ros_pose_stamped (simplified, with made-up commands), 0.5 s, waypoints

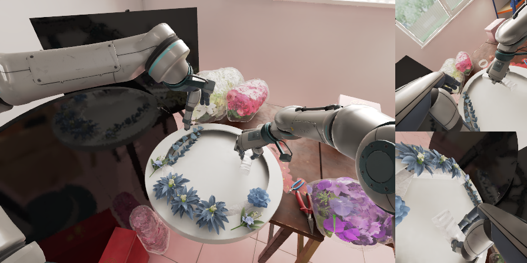R 605 12 93, 23 -7 -97, -10 99 -9, 21, tips 15 26 123, 21 63 123, 4 62 123, -13 56 119, -28 58 108. L 519 169 310, 0 0 -100, -99 10 0, 93, tips 15 10 122, 21 -103 119, 4 -105 123, -13 -106 119, -28 -102 98. Camera 128 28 631, 69 25 -68, 34 -94 0
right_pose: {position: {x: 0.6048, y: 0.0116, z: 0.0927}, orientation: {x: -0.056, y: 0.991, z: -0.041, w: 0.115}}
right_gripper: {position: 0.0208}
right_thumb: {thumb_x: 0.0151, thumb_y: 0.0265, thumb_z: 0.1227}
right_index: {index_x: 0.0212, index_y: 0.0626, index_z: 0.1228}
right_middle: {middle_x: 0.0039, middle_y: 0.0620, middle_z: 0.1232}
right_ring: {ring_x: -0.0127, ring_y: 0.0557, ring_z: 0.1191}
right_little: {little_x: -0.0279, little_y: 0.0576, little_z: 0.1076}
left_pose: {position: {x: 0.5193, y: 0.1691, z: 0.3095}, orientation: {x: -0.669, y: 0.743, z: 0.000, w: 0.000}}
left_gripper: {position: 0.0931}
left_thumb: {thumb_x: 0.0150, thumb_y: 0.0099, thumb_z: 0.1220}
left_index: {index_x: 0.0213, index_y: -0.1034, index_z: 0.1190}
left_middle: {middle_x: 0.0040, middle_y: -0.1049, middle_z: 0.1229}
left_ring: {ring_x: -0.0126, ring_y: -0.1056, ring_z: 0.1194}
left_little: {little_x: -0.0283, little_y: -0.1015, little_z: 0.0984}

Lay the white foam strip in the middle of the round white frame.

right_pose: {position: {x: 0.5664, y: 0.0916, z: 0.0576}, orientation: {x: -0.057, y: 0.991, z: -0.039, w: 0.115}}
right_gripper: {position: 0.0058}
right_thumb: {thumb_x: 0.0153, thumb_y: 0.0306, thumb_z: 0.1218}
right_index: {index_x: 0.0209, index_y: 0.0605, index_z: 0.1224}
right_middle: {middle_x: 0.0040, middle_y: 0.0608, middle_z: 0.1228}
right_ring: {ring_x: -0.0127, ring_y: 0.0555, ring_z: 0.1189}
right_little: {little_x: -0.0279, little_y: 0.0571, little_z: 0.1077}
left_pose: {position: {x: 0.5194, y: 0.1690, z: 0.3095}, orientation: {x: -0.669, y: 0.743, z: 0.000, w: 0.000}}
